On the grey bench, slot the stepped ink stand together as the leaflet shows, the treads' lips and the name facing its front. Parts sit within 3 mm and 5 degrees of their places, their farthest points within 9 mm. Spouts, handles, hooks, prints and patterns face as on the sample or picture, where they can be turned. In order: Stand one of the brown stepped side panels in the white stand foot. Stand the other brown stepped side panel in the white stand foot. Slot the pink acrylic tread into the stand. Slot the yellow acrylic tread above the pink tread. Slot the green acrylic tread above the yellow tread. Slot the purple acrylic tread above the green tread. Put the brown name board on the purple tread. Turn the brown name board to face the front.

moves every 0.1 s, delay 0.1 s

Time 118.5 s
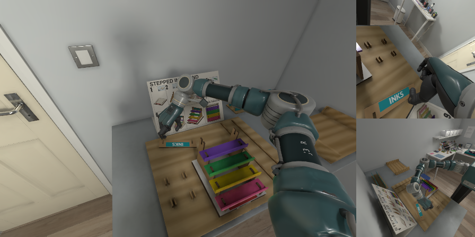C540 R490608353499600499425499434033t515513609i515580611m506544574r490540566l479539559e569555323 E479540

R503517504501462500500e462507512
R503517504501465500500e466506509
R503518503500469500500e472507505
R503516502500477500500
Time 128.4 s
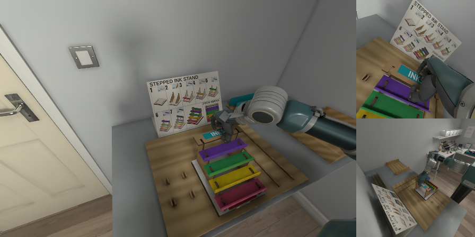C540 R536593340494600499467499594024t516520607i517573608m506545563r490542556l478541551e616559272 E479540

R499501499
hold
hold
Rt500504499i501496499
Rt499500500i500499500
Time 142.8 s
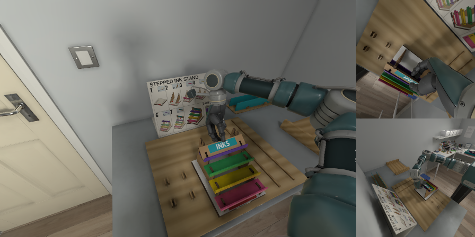C540 R538598337530554421482584551018t515530624i524564625m506563625r490540566l478539559e591545308 E479540

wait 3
R500500498
hold
Rm500502501
hold
hold
Rt500505500i500495500m500497501
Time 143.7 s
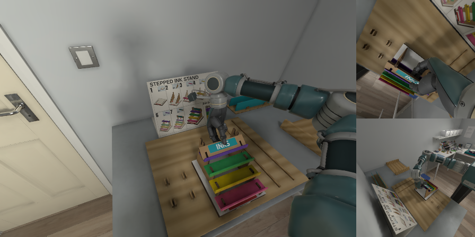C540 R539599335530553421483585551017t515530624i524563625m506562625r490540566l478539559e593546307 E479540

Rm500496501
Rt500505500i500494500m500496500
Rt500505500i500494500m500494500
Rt500504500i500494500m500494500
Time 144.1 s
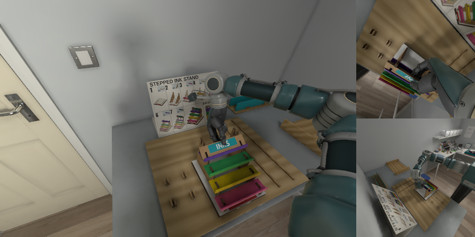C540 R539600335530553421483585550007t515536624i524558626m506558625r490540566l478539559e593546307 E479540

Rt500505500i499494500m500495500
Rt501507497i499496498m500497498
Rt502521492i497491496m499492495r500500498l501500498
Rt504532483i496486492m499487491r500500497
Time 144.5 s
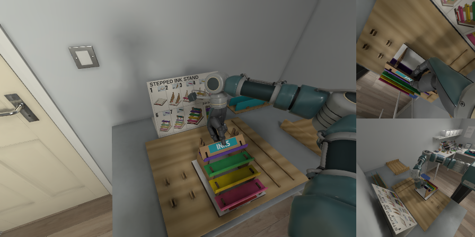C540 R539600335530553421483585550002t515537625i524554626m507555626r490540566l478539559e593546307 E479540

Rt505533483i496484492m498485491r500500497l501501497
Rt505533483i496482492m498484491r500500497
Rr500500497l501500498
Ri496483492r500500497l500500498
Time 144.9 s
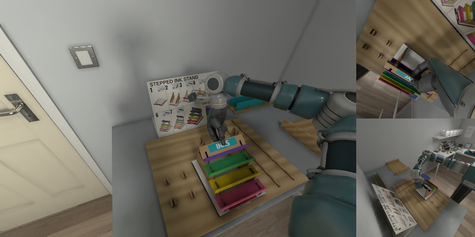C540 R539600335530553421483585550000t515540624i524554625m507555625r490540562l479540556e593546307 E479540

Rr500500497l500500498
hold
Rt505532483r500501497l500501498
hold
hold
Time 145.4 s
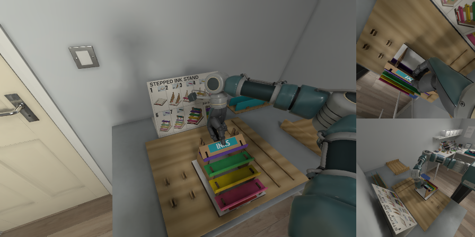C540 R539600335530553421483585550000t514539624i523554625m504554625r491541558l479541553e593546307 E479540

Rl502498502
Ri497482492
Rl501498502
hold
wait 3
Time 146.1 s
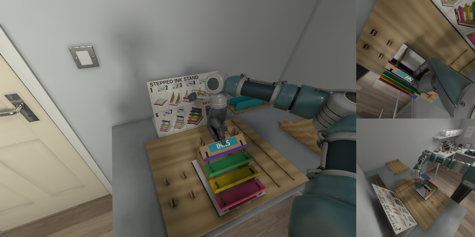C540 R539600335530553421483585550000t514540624i520555625m504554625r491541557l479538554e593546307 E479540

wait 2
R500496498505500502500
R500492496511500504500
R501487494518500507500
R501485493523499508500
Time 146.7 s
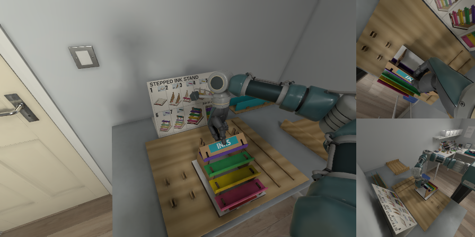C540 R539598334528562426479579558000t514540624i519555626m504554625r491541557l479538554e595546305 E479540

R501482492528499510500
R500481492531500511500
R500479495532500512500
R500478498532500511500
